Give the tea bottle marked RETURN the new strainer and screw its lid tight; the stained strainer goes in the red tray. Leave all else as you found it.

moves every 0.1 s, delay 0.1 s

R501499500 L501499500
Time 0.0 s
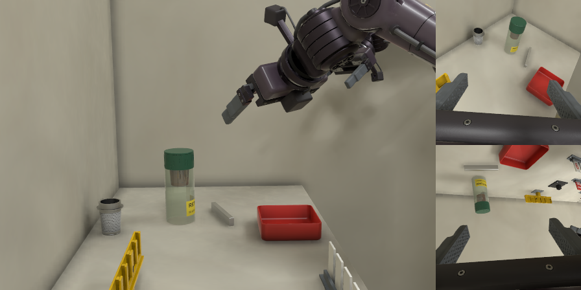C511 R570530593435556449556490418110e695489622 L515531476461553576584487552110e602528395

R501498500 L501498500
R501493501e499493501 L501493500e499494500
R501487501e499486501 L501486500e500487500
R502481500e499482501 L502480500e499482500
R502477500e499481501 L502477500e497481501
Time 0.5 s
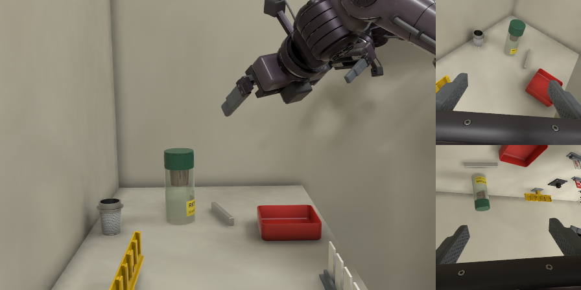C511 R570524593435556449556490418110e695484621 L515525476461553576584487552110e602523395

R501475500e499480501 L501475500e496481502
R501479500e499480501 L501479500e498482501
R501482500e499481501 L501482500e499482501
R501482500e499481501 L501482500e499482500
R502482500e499482501 L501482500e499483500
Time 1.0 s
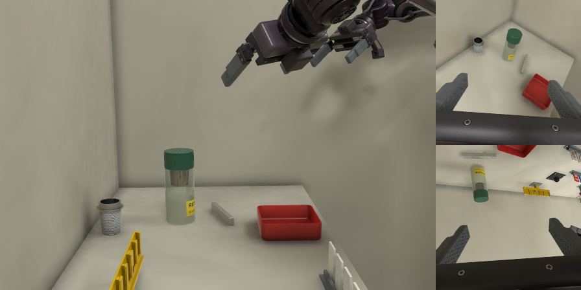C511 R569512593435556449556490418110e695474621 L515514476461553576584487552110e601512395

R502481500e499482502 L502481500e499483501
R501480500e499480502 L502480500e499481501
R501480500e498479501 L501479501e499480501
R501480500e499480501 L501479500e499481501
R501481500e499480501 L501481500e499482500
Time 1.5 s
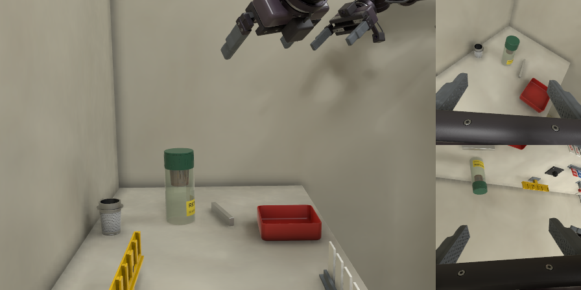C511 R569502593435556449556490418110e695463621 L515503476461553576584487552110e601502395

R502482500e499481501 L501482500e500482500
R502481500e499481501 L502481500e499482500
R501481500e499481502 L502481500e499482500
R501483500e498481502 L501482500e500482500
R501486500e498481502 L501486500e501482500
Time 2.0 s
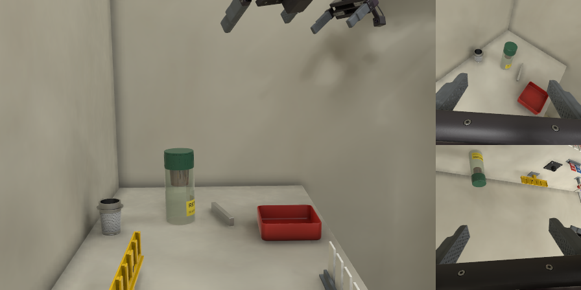C511 R570492593435556449556490418110e695453621 L515493476461553576584487552110e602491395

R501491500e498485501 L501492500e502487499
Re499493501
R502500501
L502498501
hold
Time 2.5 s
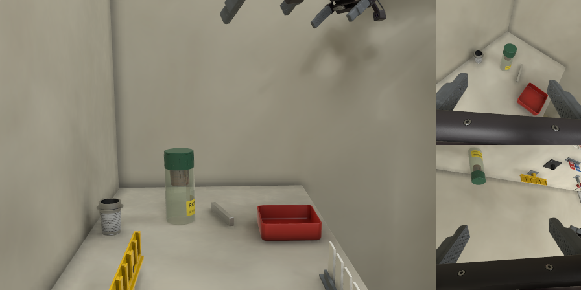C511 R570490593435556449556490418110e695449621 L515491476461553576584487552110e603488395

hold
B501502498
B506509490
B513519479
R498499497 B521529468
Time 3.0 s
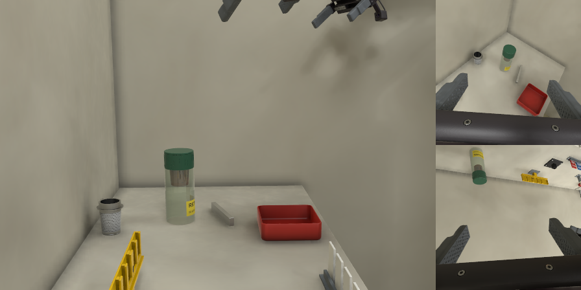C511 R570490593433555451553490416110e695449617 L512490478463553577586488550110e595488393

B527538460
B532544452
B535548447
B537550445
B537549446
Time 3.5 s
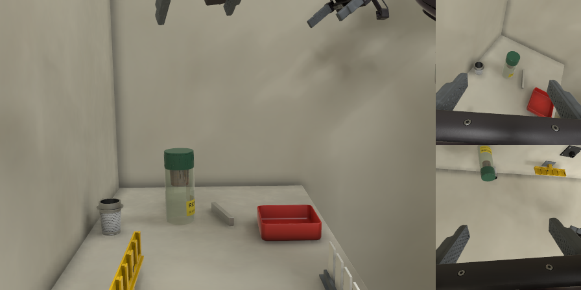C511 R562490585425556464537490408110e691449586 L484491483478553582593487533110e551488385

B535546448
B531542453
B525535461
B519527470
B512518480
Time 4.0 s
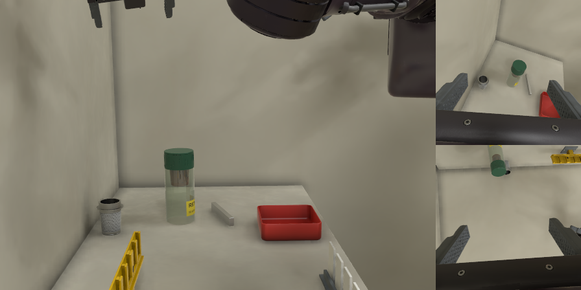C511 R555490581421556477521490403110e683449560 L461491493493553585598486517110e512488385

B505508491
hold
hold
hold
hold
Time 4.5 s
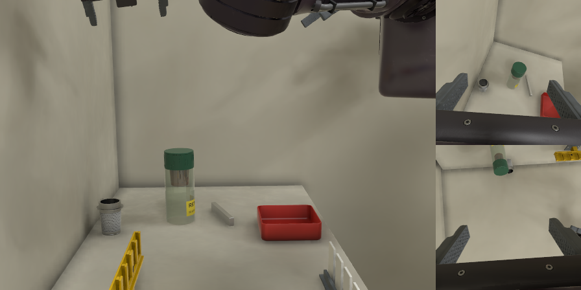C511 R556490581420556478520490402110e683449557 L461490495494553585598487515110e509488385

hold
hold
hold
hold
hold
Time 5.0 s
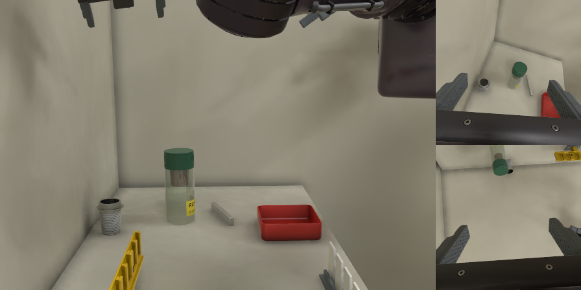C511 R555490581420556478520490402110e682449558 L460491495494553585598487515110e509488386

R495506499499503498500e497505514 L504508506500499501500
R488512498498506496500e495520533 L504517512501498501500
R484515498497507495500e492547554 L506522515501498501500
R484515498497507494500e482552559 L508523515501497502500
R484515497498507494500e475533549 L510524515502497502500
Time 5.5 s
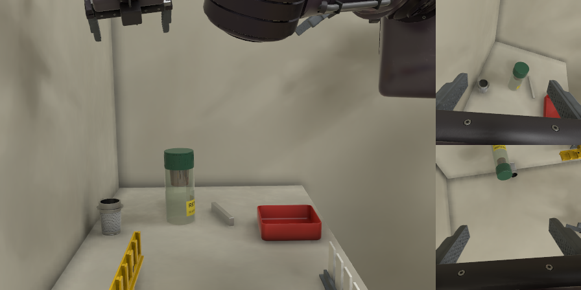C511 R549496580422561483509485402110e678465578 L462500501490552585598489519110e510490384

R480517496498510493500e465517546 L512529517502497502500
R474522494496513490500e448517554 L514537521502496502500
R471525494495514489500 L514541523502496503500
R471525495495514490500 L513541524502496503500
R472524494496513490500e421534536 L514540524503496503500
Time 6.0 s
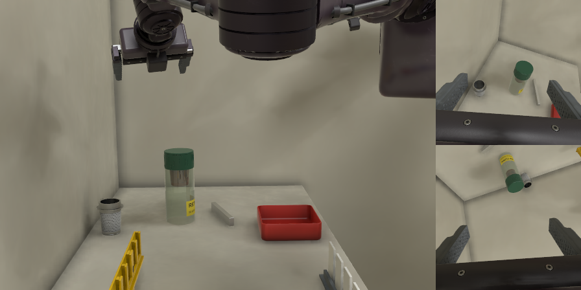C511 R534508578432573495483478404110e648479604 L469520513481548586596492525110e511496385

R472525493496513490500e422524522 L515540524503495503500
R472524492496514489500e428508513 L517541524502495503500
R472526491495514489500e437494505 L516542524502496503500
R471525492496514489500e444484501 L515543524503496503500
R471525493496514489500e448481496 L516542524503495503500
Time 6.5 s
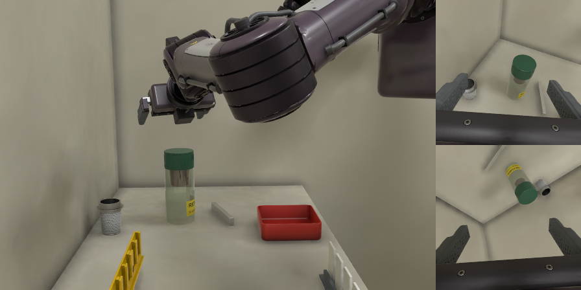C511 R517522574448585504454476414110e612481611 L476544527472543586594496533110e512514393

R472525494496514490500e449484491 L516543525502495503500
R472525493495514490500e450488487 L515542526502496503500
R472525492495514490500e451487483 L514542526503496503500
R472525492495514490500e454485480 L512543525504496503500
R472524492495514490500e455485476 L509543523504496503500
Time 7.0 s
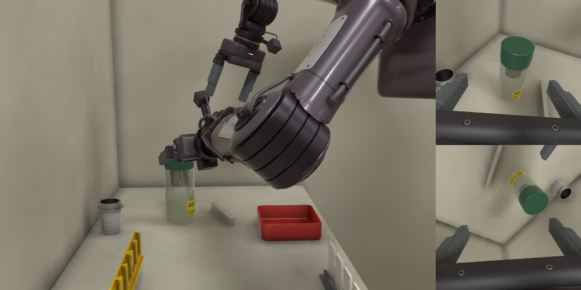C511 R501537571468595507429482432110e585473603 L484568542462537585591499541110e519534406

R472523492495514490500e454488471 L504542522505497503500
R472524492495514490500e454491466 L500536519505498503500
R471524492495514490500e454493460 L496526515505499503500
R472523492496514490500e457496455 L495514509
R474522493496513491500e458504450 L498505503
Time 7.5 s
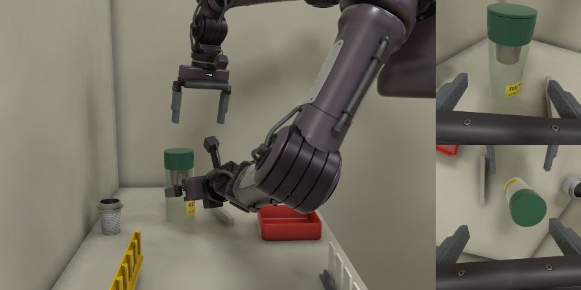C511 R485551567491599504411493456110e561468583 L483586551458528586590500544110e525543419

R478518493496511493500e464509450
R484515495497508495500e473512456
R491509498499511497500e482509466 L502499499
R498503499500520499500
R501499500500532501500e498504496
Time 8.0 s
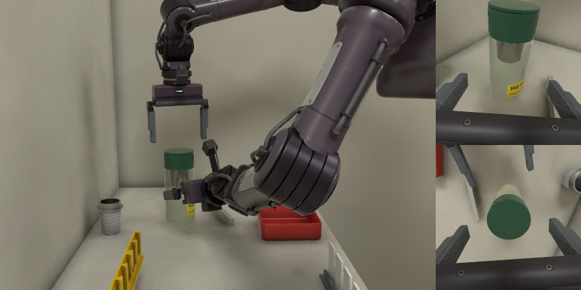C511 R476558564501600500402501480110e549471565 L483586551458528586590500544110e525543420

R503499501500542501500e499503498
R503499501500548500500e498502497
R503500500500550500500e498502496
R503500500500550500500e498503496
R503499500500550500500e498503496 L501499500
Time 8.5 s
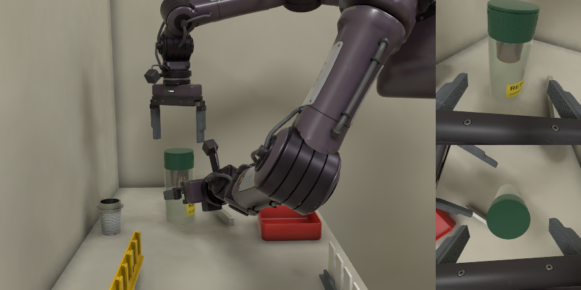C511 R476558565500600500423500564110e549471565 L483586551458528586590500544110e525543420

R503499500500550500500e498504497
R502500500500550500500e498502497
R502500500500550500500
R502499499500550500500e498502497
R503499499500550500500
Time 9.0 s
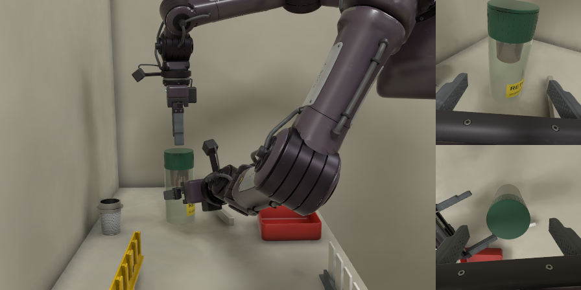C511 R476558565500600500508500600110e549472565 L483586551458528586590500544110e525543420

R503498500500550500500e498503497
R503500500500550500500
R503500501500550500500
R503500499499545500500
R502499500500536501500
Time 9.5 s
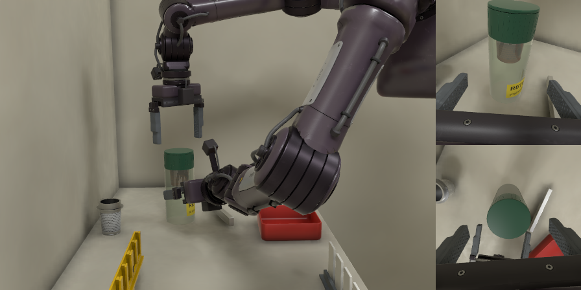C511 R476558565501600500581500559110e549474565 L483586551458528586590500544110e525543420

R503500500500524500500
R503499500500510500500
hold
R503499500
R503499500500500500500
hold
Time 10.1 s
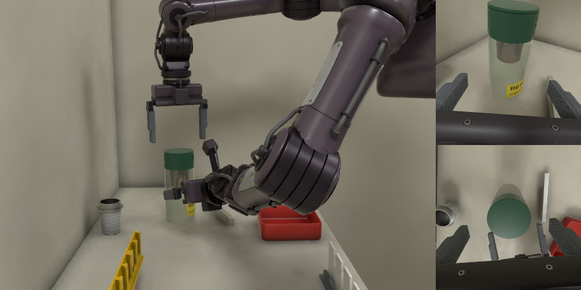C511 R476558565500600500594500533110e549476565 L483586551458528586590500544110e525543420

hold
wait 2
R505499500
hold
R504499500
hold
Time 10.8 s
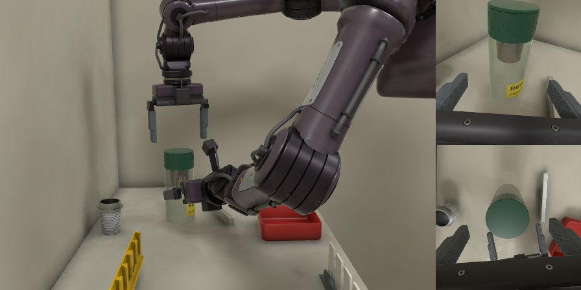C511 R476558565500600500594500534110e549476566 L483586551458528586590500544110e525543420

R503499499
hold
R503503499500500500476 L500500503501500500478
R503510500 L497501509
R502519500 L493504516
R501526500 L490506522
R502525500 L489507525
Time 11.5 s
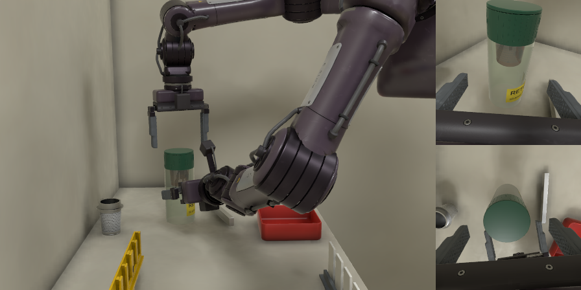C511 R476564564501600500594500534107e548481565 L480587556458527587590500544109e524544427

R502519500500500501500 L489507526
R503512500 L490506523
R503504500 L493504517
L497502510
L499500503
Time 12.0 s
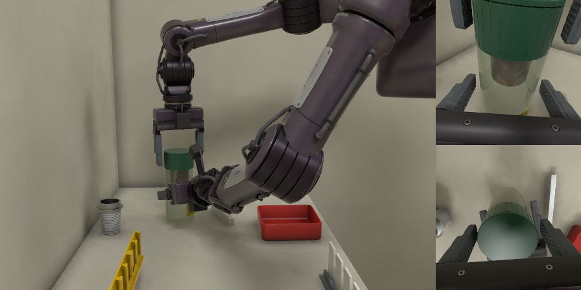C511 R476572565500600500594500534086e548484564 L475591568458527587590500544088e523544440

hold
hold
R503499500500500500460 L501499499500500501460
R503499500500500500460 L501500500500500501460
R503499499500500500460 L501500500500500500460
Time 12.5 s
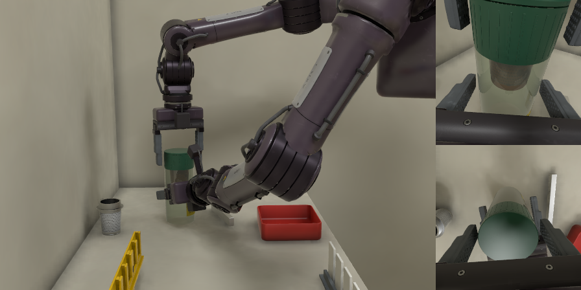C511 R476572565500600500594500534086e548484564 L474591569458527587590500544088e523544440

L501499500500500500460
R503499499500500500460 L501498499500500500460
R503499499500500500460 L502498500500500500490
R503500500500500500490 L502498500500500500490
R503500499500500501490 L501498500500500500490
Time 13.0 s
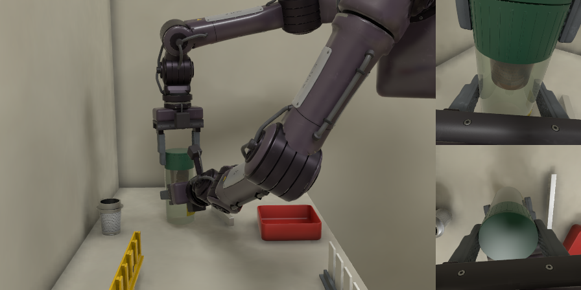C511 R476572565500600500594500534069e548484564 L474591569458527586590500544068e523544440

R503500499500496501490
R503499500500490500500
R503499500501480500500
R503500499501468500500
R503500499500457500500e498492497 L503499500
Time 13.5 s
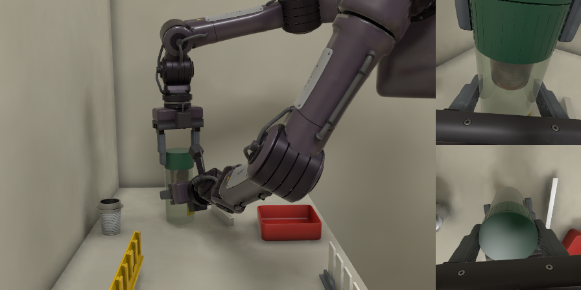C511 R476571565500600500587500550069e548483564 L474591569455527585588500547068e524545441

R503499499500449501500 Le495497500
R503499499500446501500
R502499500500446501500
R502500499500446500500e497499494
R502499499500447500500e497502495
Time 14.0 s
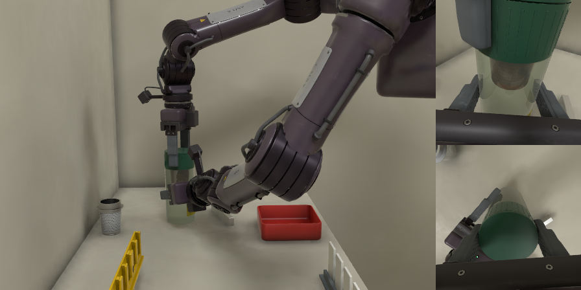C511 R476571565500600500508500600069e548476564 L474591569458527586590500544068e523545440

R502499499500447501500
R502499499499446501500e500501498
R502499499500446500500e497506496
R502499499500447500500e497506496
R502499499499447500500e498504496
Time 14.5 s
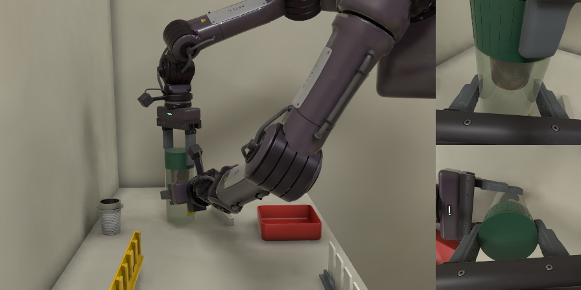C511 R476571565501600501419500559069e548476564 L474591569458527586590500544068e523545440

R502499499499447500500e498503496
R502499499500447501500e500503498
R502499499500447501500e500503498
R503499499499447500500e498504498
R503499499500446500500e499503497
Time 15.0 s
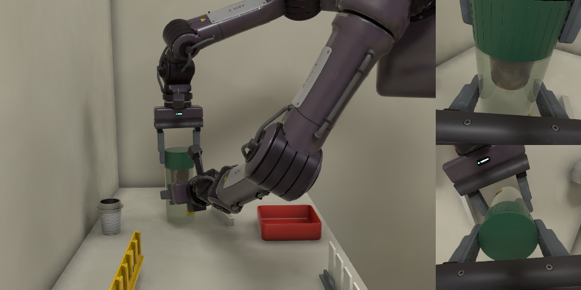C511 R476571565500600500407500462069e548476564 L474591569458527586590500544068e523545440

R502499499500446500500e497503497
R502499499500446500500e498503496
R502499499500447500500e498504496
R503499499500447500500
R503499499500446500500e499502497
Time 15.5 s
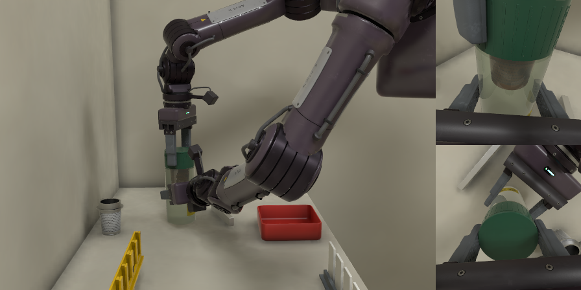C511 R476571565500600501484501401069e548475564 L474591569458527586590500544068e524545440

R503499499500447500500e499507497
R502499500500447500500e498504497
R502499500500446500500e498503496
R502499500500446500500e497503497
R502499499500447500500
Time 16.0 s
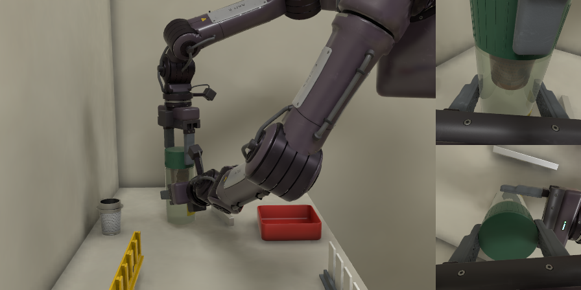C511 R476571565500600500576500435069e548475565 L474591569458527586590500544068e524544440

R502499499500447500500
R502499499500446500500
R502499499500450500500
R502499499500458501500
R502499500500472501500
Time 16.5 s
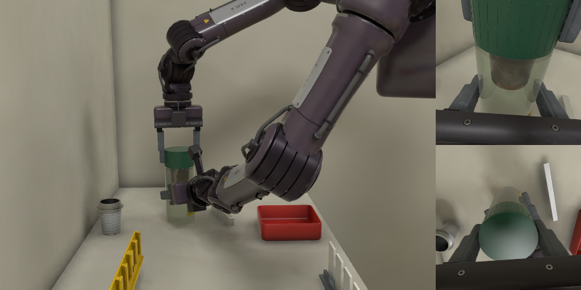C511 R476571565500600500596500526069e548469563 L474591569458527586590500544068e523545440

R502499500500488500500
R502499500500497500500
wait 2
R502499499
hold
R501499499
hold
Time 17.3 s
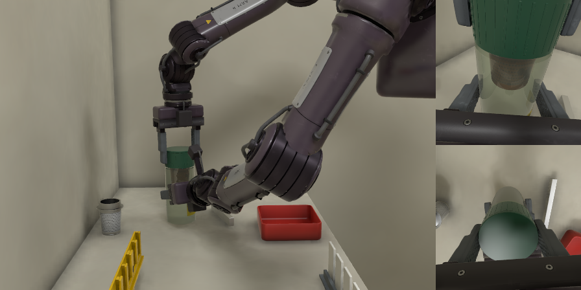C511 R476570565500600500590500543069e548468562 L474591569458527587590500544068e523544440

R501499499
hold
hold
R502499499500500501513
hold
hold
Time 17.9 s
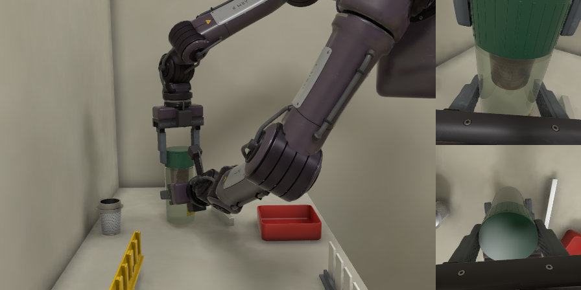C511 R476570565500600500590500543069e548468562 L474591568458527587590500544068e523545440

hold
hold
hold
R502499500500508500500
R502499500500523500500
R502499500500537500500
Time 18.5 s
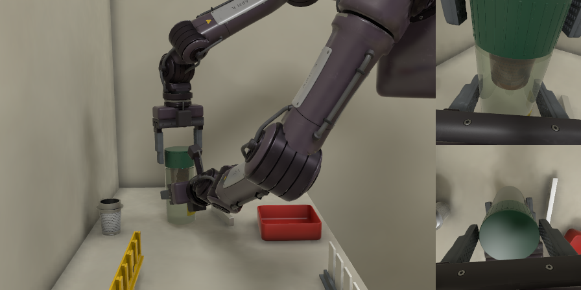C511 R476570564500600500592500539082e548468562 L474591569458527586590500544068e523544440

R502499500500547500500
R502500500500552500500e497520502
R502499500500554500500
R503499500500555500500
R502499500500554500500
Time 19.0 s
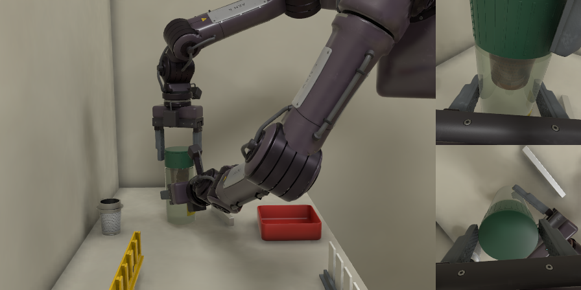C511 R476570565500600500583500444082e548476564 L474591569458528586590500544068e523544440

R503500500500554500500
R503499499500554500500
R503499499500554500500
R503500499500554500500e499507494
R503499499500554500500
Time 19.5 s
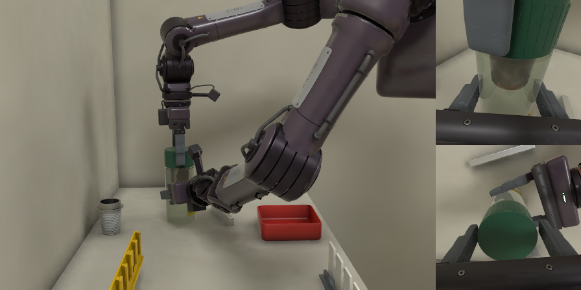C511 R476570565500600500504500400082e548481564 L474591569458528586590500544068e523544440

R503499499500554500500e499501495
R503500499500555500500
R502498500501555500500e496501493
R503499499500554500500e499499495
R503498500500554500500
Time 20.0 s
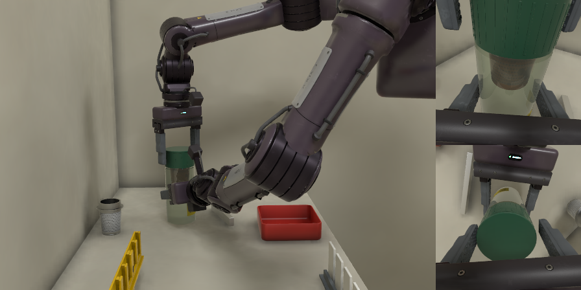C511 R476571564500600500411500455082e548481564 L474591569458527586590500544068e523545440

R503499501500555500500e498504494
R504501499500554500500e498501496
R503499499500554500500e498502495
R503499499500555500500e498503494
R503499499500555500500e498501495
